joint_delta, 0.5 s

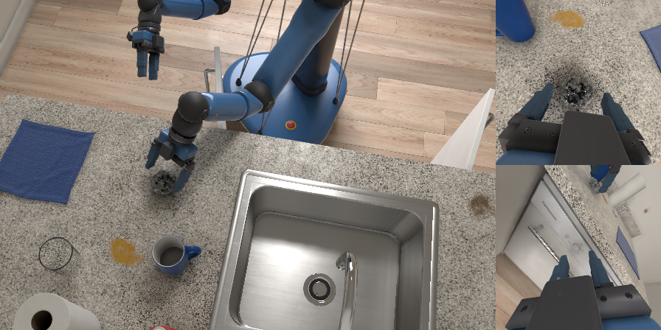R joints -8 15 117 42 -77 -94, 586 7 792, 54 74 -39, 59 0 81, 40. L joints 11 45 95 -2 -102 3, 718 353 849, 59 16 -79, 26 -97 0, 94. Torso joints 476. Camera 829 906 2058, -23 -34 -91, -83 56 0

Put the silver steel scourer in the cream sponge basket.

L501490467503545499500
